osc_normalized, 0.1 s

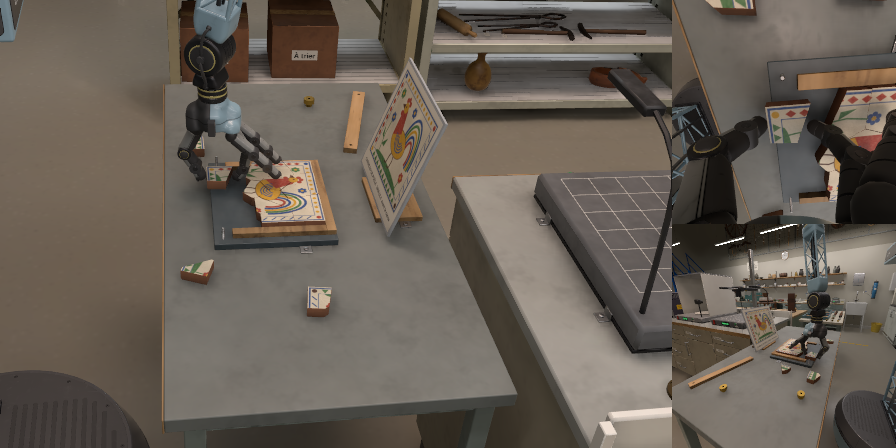R 483 257 45, 3 -1 -100, 99 -16 3, 54, tips 0 -35 176, 30 127 155, 0 43 178, -30 126 155. Base. Camera 350 -1277 1013, 21 79 -58, 98 -21 7

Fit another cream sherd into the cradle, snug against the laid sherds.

[0.002, -0.001, 0.007, -0.009, -0.049, 0.000, 0.28, 0.000, 0.000, 0.000, 0.000, 0.000, 0.000, 0.000, 0.000, 0.000, 0.000, 0.000, 0.000, 0.000, 0.000, 0.000]
